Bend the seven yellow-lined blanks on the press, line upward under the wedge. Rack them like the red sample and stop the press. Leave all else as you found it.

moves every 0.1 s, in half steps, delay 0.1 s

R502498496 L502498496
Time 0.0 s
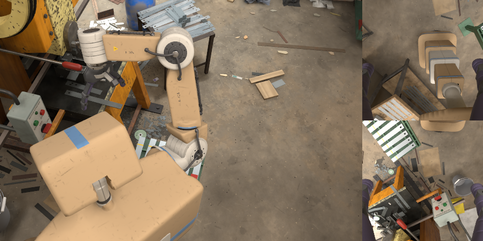C556 R446733428500600500425500434126t500426646i500574647e501664412 L357735379500600500575500566126t500575646i500426647e383673327

B498499500
B492495502
B485489504
B478484505
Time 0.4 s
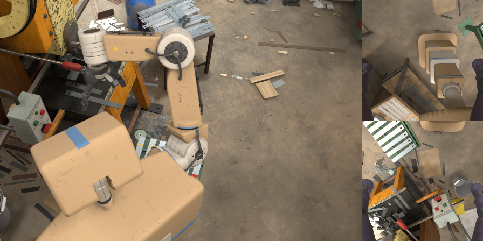C556 R447734427500600500425500434126t500426646i500574647e503664411 L358736378500600499575500566126t500575646i500426647e384673326

B470480506
B464476507
B458471509
B454468510
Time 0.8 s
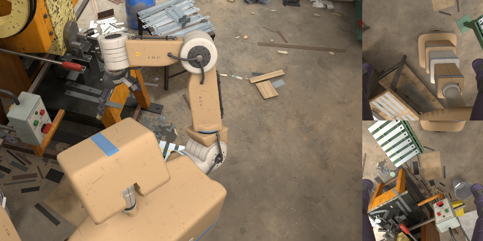C556 R461733423500600500426500432126t500426646i500574647e516664409 L374735372500600500574500568126t500575646i500426647e398673321

B450466511
B449465511
B447463511
B448464511
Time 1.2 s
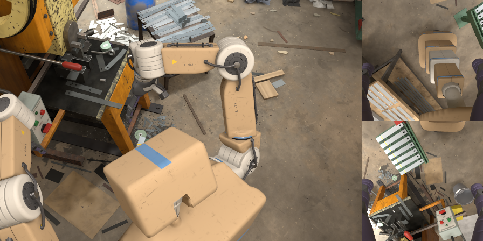C556 R480733417500600500428500430126t500426646i500574647e537664404 L394735364500600500572500570126t500575646i500426647e423673314

B450465511
B451466511
B456470510
L500500496 B461473509
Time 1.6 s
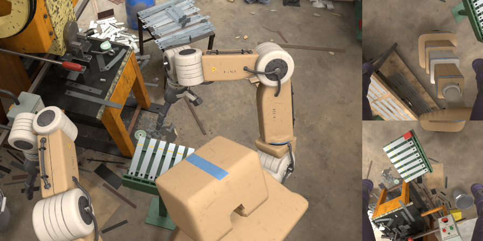C556 R506733412500600500431500428126t500426646i500574647e559665401 L422735355500600500569500572126t500575646i500426647e449674306

B466477507
B472481506
B480486504
B488491503
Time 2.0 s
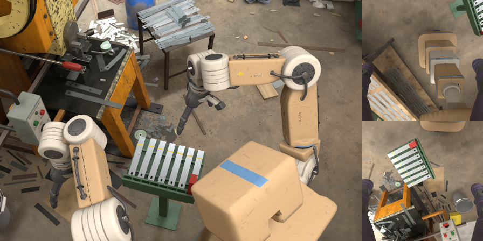C556 R519734408500600500432500426126t500426646i500574647e574665398 L437735350500600500568500574126t500575646i500426647e466674302

B495496501
B499496502
B500492504
B500486507
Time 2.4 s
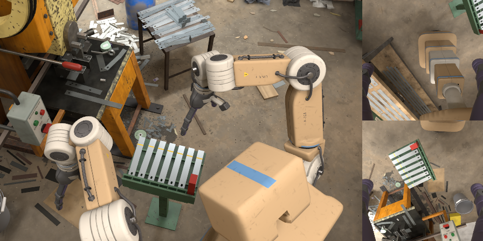C556 R521734408500600500433500426126t500426646i500574647e578665398 L439736350500600500567500574126t500575646i500426647e470674301

B500479510
B499473512
B499468515
B499463518
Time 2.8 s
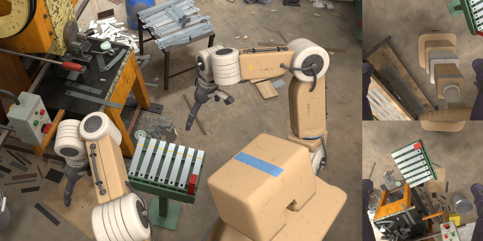C556 R525733414500600500435500424126t500426646i500574647e582664405 L445735353500600500565500576126t500575646i500426647e477673305

B499458520
B499453522
B499449524
B499444526
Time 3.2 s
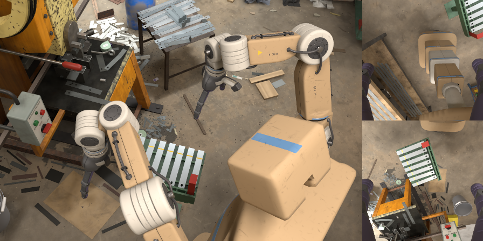C556 R531733426500600500440500420126t500426646i500574647e588665420 L455735360500600500560500580126t500575646i500426647e489674313

B499442527
B499438529
B499436530
B499433531
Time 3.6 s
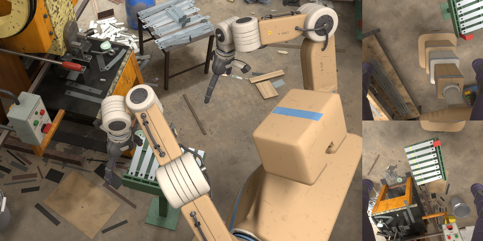C556 R539733443500600500447500415126t500426646i500574647e596664441 L468735371500600500553500585126t500575646i500426647e505673327

R502498500 B499431532
B499430533
B500432532
B500431533
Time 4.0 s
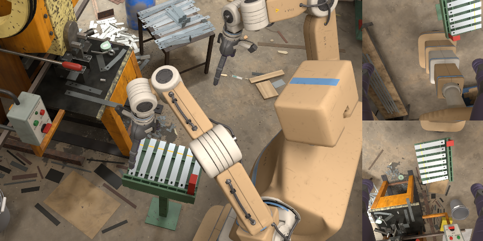C556 R546734464500600500455500411126t500426646i500574647e602665466 L482735385500600500545500589126t500575646i500426647e523674344

B499430533
B499432532
B499435530
B499436530
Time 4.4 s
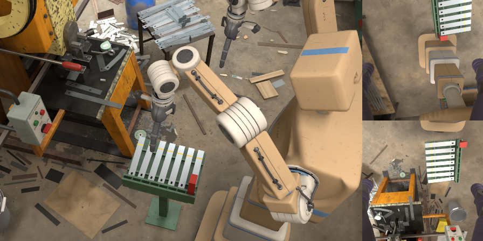C556 R550734484500600500464500407126t500426646i500574647e607665492 L495735400500600500536500593126t500575646i500426647e539674363

B499440528
B499443527
B499446525
B499450523
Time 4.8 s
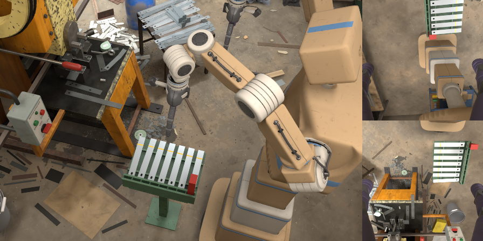C556 R553733502500600500472500404126t500426646i500574647e608665515 L504735414500600500528500596126t500575646i500426647e552674381

B499457520
B499460519
B499466516
B499471514
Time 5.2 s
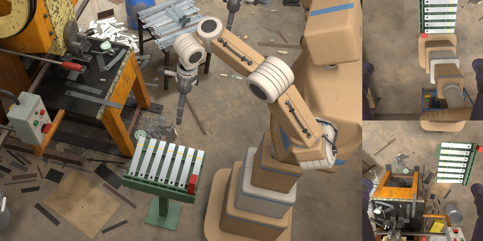C556 R554734516500600500477500403126t500426646i500574647e608664533 L511735424500600500523500597126t500575646i500426647e561673395

B500477511
B500482508
B500489505
hold
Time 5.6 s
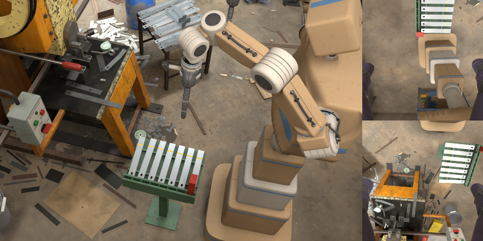C556 R554734522500600500480500402126t500426646i500574647e608664542 L513735430500600500520500598126t500575646i500426647e565673403

B500497504
B501493510
B502487518
B504481527
